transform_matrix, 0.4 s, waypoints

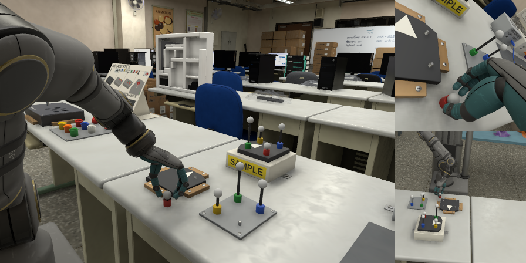R 361 -6 32, 0 0 -100, 77 -64 0, 24, tips 13 21 105, 18 57 105, 4 57 105. Base. Camera 34 -434 326, 67 69 -28, 72 -69 2
matrix: 0.641 0.768 -0.003 0.361 0.768 -0.641 -0.002 -0.006 -0.003 -0.001 -1.000 0.032; gripper: 0.024; thumb: 0.013 0.021 0.105; index: 0.018 0.057 0.105; middle: 0.004 0.057 0.105
base: 0.000 0.000 0.000

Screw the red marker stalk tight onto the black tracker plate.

matrix: 0.641 0.768 -0.003 0.361 0.768 -0.641 -0.002 -0.006 -0.003 0.000 -1.000 0.032; gripper: 0.000; thumb: 0.013 0.029 0.105; index: 0.018 0.049 0.106; middle: 0.004 0.049 0.105
